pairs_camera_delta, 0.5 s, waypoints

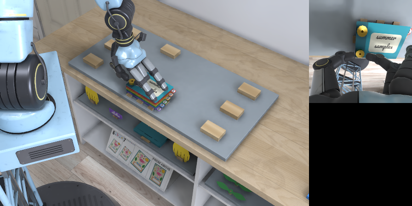R -81 -76 1323, 8 69 72, 78 40 -48, 28, tips 0 -27 158, 30 124 157, 0 24 160, -30 124 157. Camera 973, 0 -69 -72

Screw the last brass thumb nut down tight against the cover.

position x=+2 y=-1 z=+1 rotation rx=-3.8 ry=-40.8 rz=-43.7 grip=-1 thumb thumb_x=+0 thumb_y=+0 thumb_z=+0 index index_x=+0 index_y=+0 index_z=+0 middle middle_x=+0 middle_y=+1 middle_z=+0 ring ring_x=+0 ring_y=+0 ring_z=+0
